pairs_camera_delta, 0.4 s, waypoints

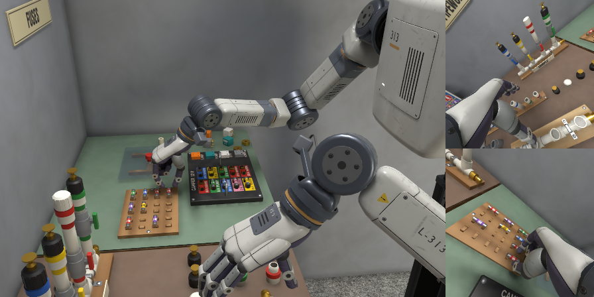R -146 94 1093, 0 89 46, -99 5 -10, 9, tips 15 30 124, 15 64 125, 7 44 74, -10 40 66, -21 39 60. L 38 189 564, 0 89 45, 99 -5 10, 96, tips 15 12 123, 21 -106 124, 4 -106 125, -13 -107 122, -28 -104 102. Base. Camera 629, 0 -89 -46

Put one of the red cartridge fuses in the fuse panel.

R: position x=+0 y=+19 z=+11 rotation rx=+0.0 ry=+0.0 rz=+0.1 grip=+1 thumb thumb_x=+0 thumb_y=+0 thumb_z=+0 index index_x=-1 index_y=+0 index_z=+0 middle middle_x=+0 middle_y=+0 middle_z=-1 ring ring_x=+0 ring_y=+0 ring_z=+0 little little_x=+0 little_y=+0 little_z=+0 | L: position x=+0 y=+0 z=+0 | base forward=+0 left=+0 turn_left=+0.0
